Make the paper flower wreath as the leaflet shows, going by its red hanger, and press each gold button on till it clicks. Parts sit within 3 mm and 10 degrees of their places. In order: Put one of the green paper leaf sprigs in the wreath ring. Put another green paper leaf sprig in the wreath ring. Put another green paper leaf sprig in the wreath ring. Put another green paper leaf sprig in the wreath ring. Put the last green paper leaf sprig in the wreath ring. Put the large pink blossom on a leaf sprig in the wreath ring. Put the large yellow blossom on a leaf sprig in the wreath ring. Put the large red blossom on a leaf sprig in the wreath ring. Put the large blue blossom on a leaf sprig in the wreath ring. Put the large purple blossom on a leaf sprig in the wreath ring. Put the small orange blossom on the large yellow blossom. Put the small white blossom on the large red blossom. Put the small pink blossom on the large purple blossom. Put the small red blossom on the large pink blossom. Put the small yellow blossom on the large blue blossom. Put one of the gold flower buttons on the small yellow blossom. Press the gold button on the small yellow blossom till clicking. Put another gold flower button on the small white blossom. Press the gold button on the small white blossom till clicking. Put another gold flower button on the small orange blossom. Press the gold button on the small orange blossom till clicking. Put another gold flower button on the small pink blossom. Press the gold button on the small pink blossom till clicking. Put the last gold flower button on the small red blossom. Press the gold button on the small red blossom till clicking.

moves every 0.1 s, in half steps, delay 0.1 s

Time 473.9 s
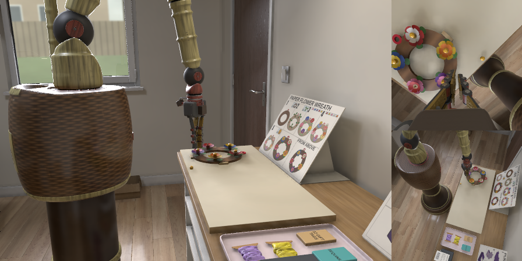C513 R497589569500600500441500419010e470419559

R482506407
R483518415
R487528438
R491532467
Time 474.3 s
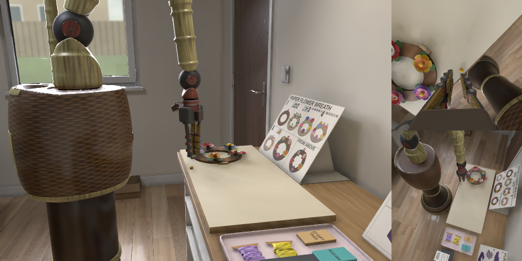C513 R494591550500600500441501419020e473419546

R496528488
hold
R498500499
hold
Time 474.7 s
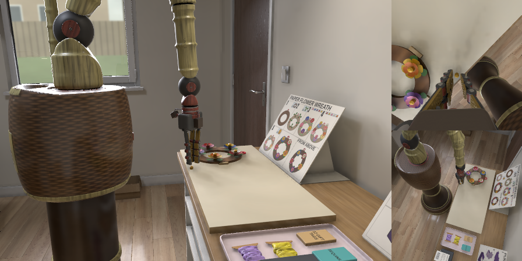C513 R494596547500600500441500419020e476424543

hold
R500498500
hold
R498502499
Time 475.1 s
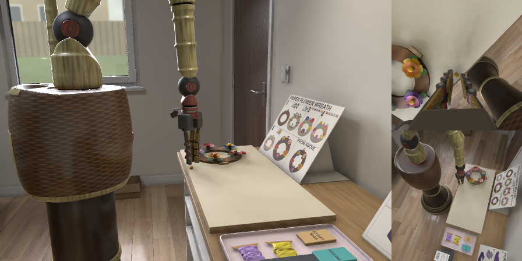C513 R493596547500600500441500419020e476424543

R497512501
R496518499
R497520501
R498516499500500500490
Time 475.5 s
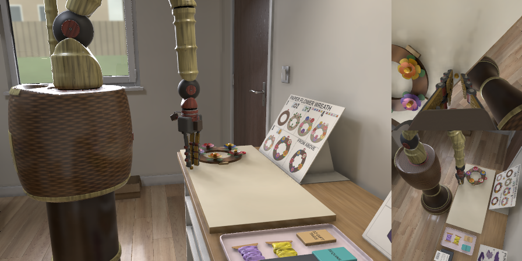C513 R493599547500600500441500419020e477426544

hold
hold
hold
hold
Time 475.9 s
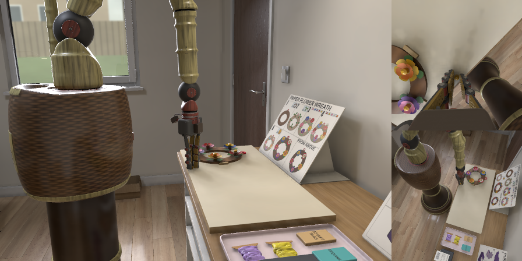C513 R493601547500600500441500419013e479429544

hold
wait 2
R498490499
R498478499
R499458504
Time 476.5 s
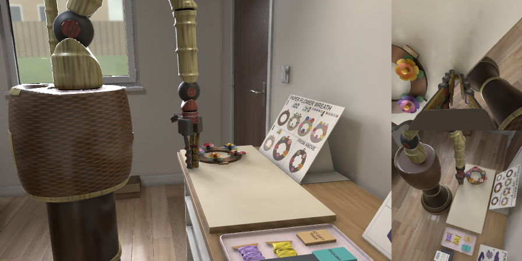C513 R493600547500600500441500419012e478428544

R501436513
R511436537
R521458571
R529482595
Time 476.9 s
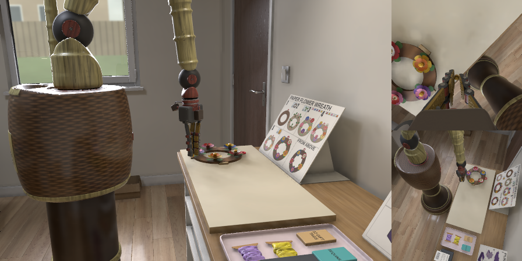C513 R495589553501600500441500420012e472418545

R534494606
R532498608
R531496607
R529496605503500499500
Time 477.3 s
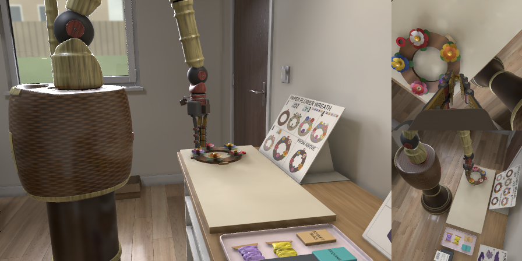C513 R502588575500600499441499419012e471419559

R530496604
R531498599
R529500591
R523508569
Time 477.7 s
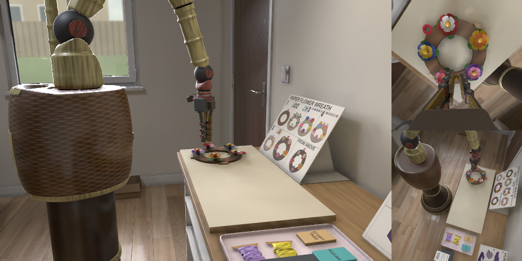C513 R509588598500600499441499419012e470423572

R513516541
R503516517
hold
R499498497
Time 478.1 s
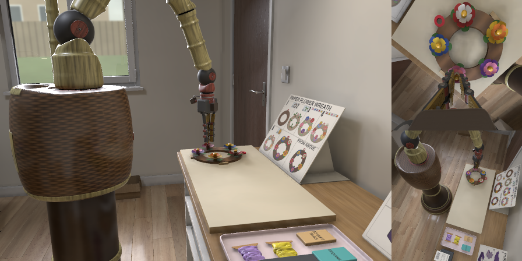C513 R511592606500600499441499419012e471429578

hold
hold
hold
hold
R498500496
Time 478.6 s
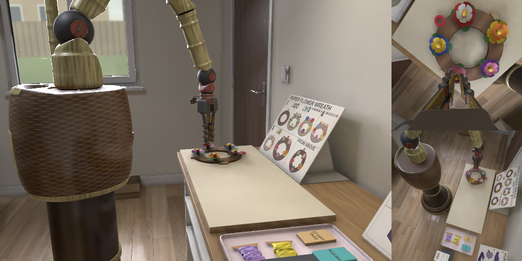C513 R511592606500600500441500419012e471429578

R499502494
R499504494
R499504497
R498504499
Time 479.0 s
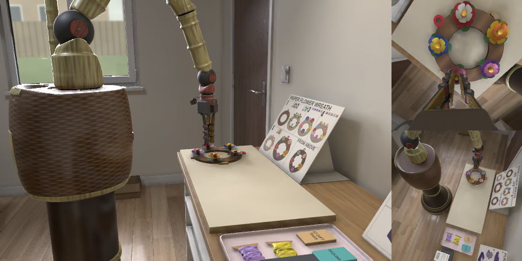C513 R511593606500600500441500419012e471430578

R498502499500500500507
hold
hold
hold
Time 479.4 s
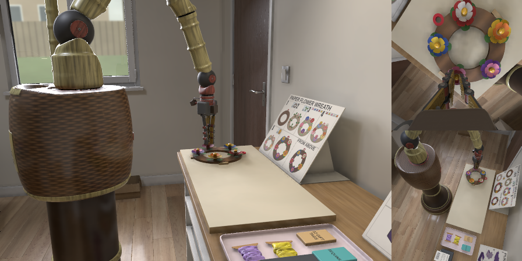C513 R511594606500600500441500419012e472431578

hold
hold
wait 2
R499490497
R501484498500500500480
